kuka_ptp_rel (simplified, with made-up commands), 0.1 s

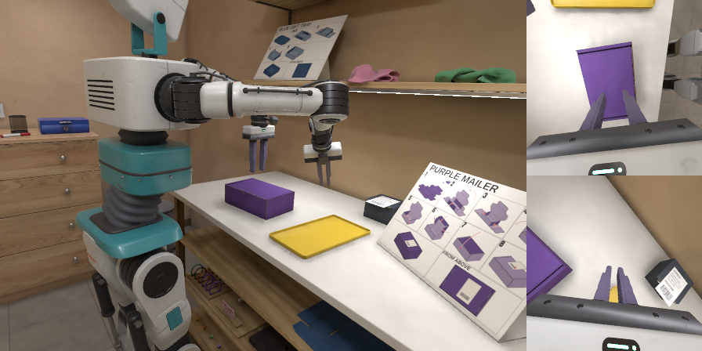R joints 93 47 -108 88 77 -48 12, 631 -246 133, 48 14 -87, 56 -81 18, 14. L joints 107 0 -117 74 115 -70 -25, 482 -29 161, 0 0 -100, -100 1 0, 40. Torso joints 406. Base. Camera -373 -859 459, 71 66 -26, 69 -72 5

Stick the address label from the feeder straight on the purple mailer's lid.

R: PTP_REL {A1 0.06, A2 1.29, A3 -0.63, A4 1.36, A5 -4.44, A6 0.86, A7 0.27}
R: GRIP(18.0)
L: PTP_REL {A1 -0.08, A2 -0.34, A3 0.33, A4 -1.24, A5 0.30, A6 -0.76, A7 -0.73}
L: GRIP(31.6)
